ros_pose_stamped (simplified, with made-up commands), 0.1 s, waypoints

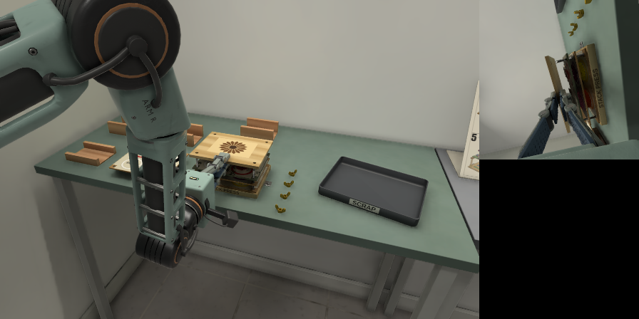R 641 -119 90, 99 11 -1, -1 0 -100, 7. Base. Camera 66 -422 478, 79 35 -51, 42 -91 1
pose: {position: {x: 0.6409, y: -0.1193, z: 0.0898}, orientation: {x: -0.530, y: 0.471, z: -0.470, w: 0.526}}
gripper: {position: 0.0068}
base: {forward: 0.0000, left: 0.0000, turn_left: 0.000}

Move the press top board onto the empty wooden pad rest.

pose: {position: {x: 0.6409, y: -0.1193, z: 0.0964}, orientation: {x: -0.529, y: 0.471, z: -0.471, w: 0.527}}
gripper: {position: 0.0000}
base: {forward: -0.0004, left: 0.0000, turn_left: 0.000}
